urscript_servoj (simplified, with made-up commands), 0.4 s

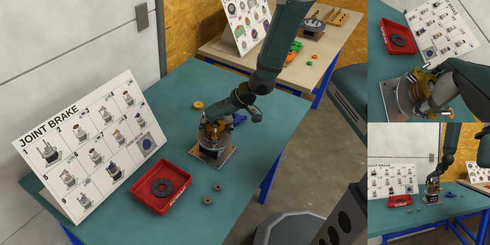R joints -72 53 119 -31 -10, 208 472 114, 10 0 -99, 19 98 2, 57, tips 15 -2 124, 15 96 125, 6 43 71. Torso joints 811. Base. Camera -464 643 790, 73 -7 -69, -10 -100 0
servoj([-1.2491, 0.9318, 2.0783, -0.5365, -0.1676])
rq_move(105)
set_thumb([0.015, -0.002, 0.124])
set_index([0.015, 0.096, 0.125])
set_middle([0.006, 0.043, 0.071])
set_torso([0.811])
set_base([0.000, 0.000, 0.0000])

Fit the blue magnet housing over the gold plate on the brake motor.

servoj([-1.2495, 0.9112, 2.0887, -0.5264, -0.1674])
rq_move(106)
set_thumb([0.015, -0.001, 0.124])
set_index([0.015, 0.095, 0.126])
set_middle([0.006, 0.044, 0.074])
set_base([0.000, 0.000, -0.0002])
